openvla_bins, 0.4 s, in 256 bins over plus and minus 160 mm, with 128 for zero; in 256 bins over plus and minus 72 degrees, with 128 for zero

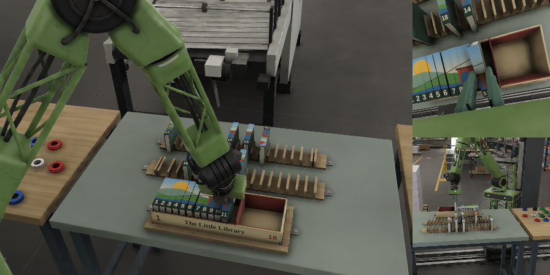R 59 168 1144, 15 45 88, 97 12 -23, 18. Base. Camera 933, -6 -79 -61

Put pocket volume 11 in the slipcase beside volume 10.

127 120 120 121 127 129 23 128 128 128
